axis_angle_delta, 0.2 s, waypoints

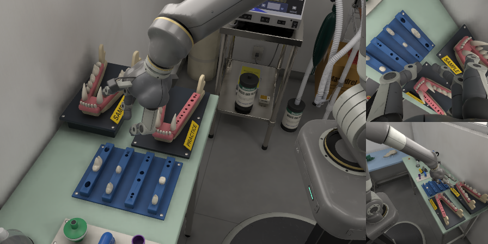R 571 -89 124, 35 -7 -93, 42 -88 23, 23, tips 0 -25 176, 30 101 175, 0 22 178, -30 94 177. Base. Camera 480 554 746, -4 -72 -70, -100 1 5

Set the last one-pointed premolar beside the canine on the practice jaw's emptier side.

position: 1.4 3.9 -0.5; rotation: -0.22 0.23 0.95 23.2; gripper: 2.3; thumb: 0.0 0.1 0.0; index: 0.0 0.2 -0.2; middle: 0.0 0.0 0.0; ring: 0.0 0.0 0.0
base: 0.0 0.0 0.0
